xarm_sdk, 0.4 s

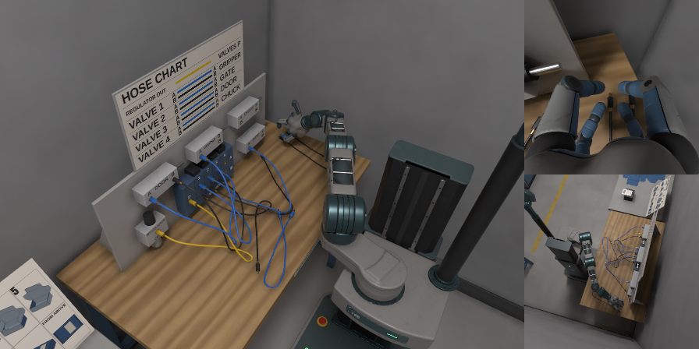R -491 -642 71, -23 -74 -63, -54 64 -55, 38, tips 0 -29 157, 28 0 158, 0 29 158, -28 0 158. Base. Camera 788 41 1146, -62 -39 -69, -54 84 1
arm.set_servo_cartesian([-490.7, -642.4, 71.0, -139.0, -33.1, -165.3])
arm.set_gripper_position(204)
arm.move_thumb(0.0, -28.6, 157.2)
arm.move_index(28.1, 0.0, 157.5)
arm.move_middle(0.0, 28.8, 157.5)
arm.move_ring(-28.4, 0.0, 157.7)
base.move(0.0, 0.0, 0.0)

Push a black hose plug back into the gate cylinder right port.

arm.set_servo_cartesian([-495.9, -657.0, 72.3, -137.8, -33.9, -166.0])
arm.set_gripper_position(203)
arm.move_thumb(0.0, -28.4, 157.7)
arm.move_index(28.0, 0.0, 157.5)
arm.move_middle(0.0, 29.0, 157.4)
arm.move_ring(-28.7, 0.0, 157.2)
